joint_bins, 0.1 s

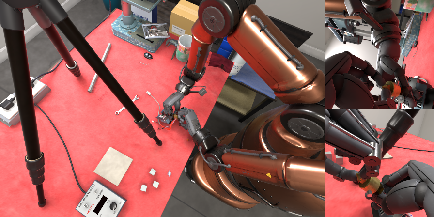R joints 104 46 -3 115 -98 -69 49, 107 -484 818, 57 42 -71, 71 -69 16, 0, tips 13 41 101, 19 36 103, 4 31 98, -8 37 47. L joints -62 91 5 80 -61 -52 -12, 100 -468 862, -6 -73 -68, 65 49 -58, 3, tips 15 -25 91, 16 -44 92, 5 -37 62, -8 -34 56. Torso joints 132. Camera 358 -435 1466, -38 -15 -91, -49 87 6

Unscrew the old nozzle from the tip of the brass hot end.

128 128 128 128 128 128 128 0 128 128 128 128 128 128 128 128 128 128 128 128 128 128 128 128 127 128 129 0 128 127 128 128 128 128 128 128 126 128 128 127 128
